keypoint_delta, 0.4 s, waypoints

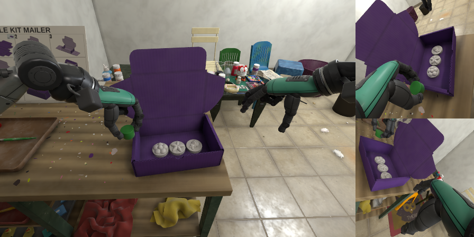R 229 277 341, -12 99 8, -75 -14 65, 88, tips 15 -5 124, 24 98 126, 6 98 125, -10 40 66, -22 39 60. L -125 292 306, 0 100 0, -66 0 -75, 28, tips 15 -24 124, 24 -66 125, 7 -67 125, -10 -42 56, -22 -42 51. Base. Head -2 26. Camera 1204, 0 64 77, 100 -1 0

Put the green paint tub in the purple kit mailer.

R500500500497500503504501497t500500500i500500500m500500500r500500500l501500500 L618500494503500522501499475t500491498i500503499m500505499r500500500l500500500 B500500500
